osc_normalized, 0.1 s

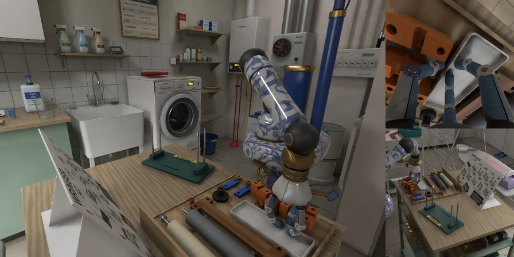R 501 267 26, -1 0 -100, 100 -7 -1, 21, tips 0 -19 146, 16 9 146, -16 9 146. Base. Camera 999 416 444, -66 -68 -30, -72 69 1

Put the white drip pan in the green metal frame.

[0.000, 0.000, 0.000, 0.000, 0.000, 0.000, 0.78, 0.000, 0.013, 0.000, -0.006, -0.006, 0.000, 0.012, -0.013, 0.000, 0.000, 0.000, 0.000]
